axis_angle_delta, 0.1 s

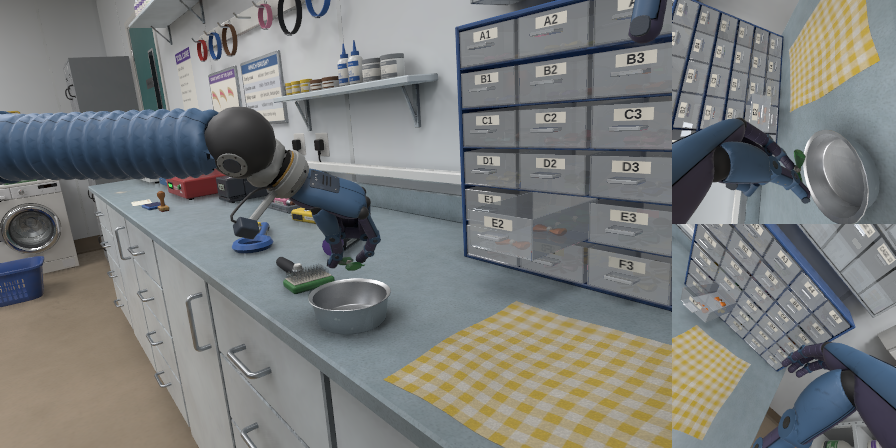R 731 9 340, 0 0 -100, 100 0 0, 116, tips 15 -27 139, 23 111 142, 6 111 142, -11 111 137. L 727 437 97, 34 36 -87, -79 61 -5, 16, tips 16 -17 144, 15 -59 142, 6 -37 69, -9 -35 60. Camera 364 -133 312, 51 83 -23, 84 -54 -10

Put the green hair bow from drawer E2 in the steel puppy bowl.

right position: 0.0 0.0 0.0; rotation: 0.71 -0.68 -0.15 0.1
left position: -0.5 0.2 -0.8; rotation: 0.17 0.98 0.09 0.2; gripper: 0.1; thumb: -0.1 -0.5 0.0; index: 0.1 0.5 -0.1; middle: 0.0 0.1 0.0; ring: 0.0 0.1 0.2
